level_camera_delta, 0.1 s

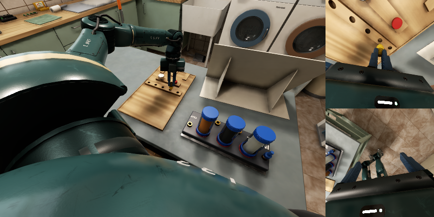R 444 223 -140, 2 100 0, 31 -1 -95, 110. L 44 446 552, -1 98 -20, 100 0 -4, 11. Base. Head 50 49. Camera 518, 0 76 65, 100 0 0

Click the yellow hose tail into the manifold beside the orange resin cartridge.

R500500500 L513484459500474500489 E499500
